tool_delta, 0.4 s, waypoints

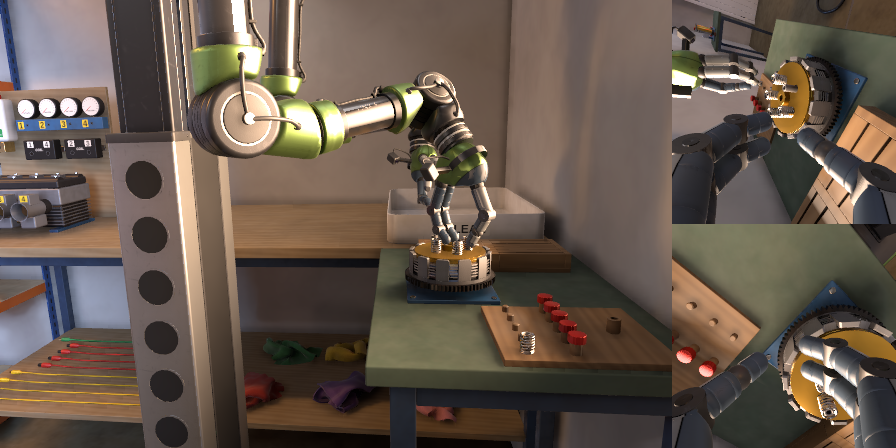R 203 191 795, 1 100 0, -64 1 77, 26, tips 0 -22 145, 12 21 147, -12 21 147. L 196 152 1029, -2 48 -88, -14 87 48, 21, tips 0 20 145, 12 -18 146, -12 -18 146. Base. Camera 1167, -1 20 98, 100 3 0

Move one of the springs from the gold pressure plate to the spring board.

R472571495500500506500t500500500i500500500m500500500 L500500500500500500499t500500500i500500500m500501500
